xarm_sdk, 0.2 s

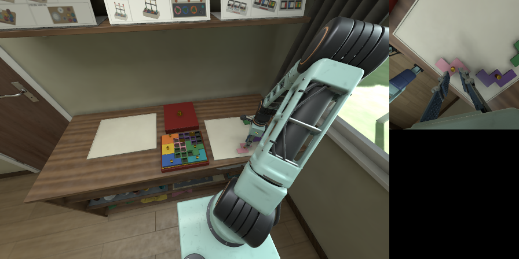R 380 -278 77, 1 0 -100, 85 -53 1, 29. Base. Camera -4 121 734, 63 -12 -77, -18 -98 0
arm.set_servo_cartesian([379.8, -278.4, 76.5, 179.5, 0.0, 57.9])
arm.set_gripper_position(179)
base.move(0.0, 0.0, 0.0)

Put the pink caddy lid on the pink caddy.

arm.set_servo_cartesian([380.7, -273.4, 63.5, 179.5, 0.0, 57.9])
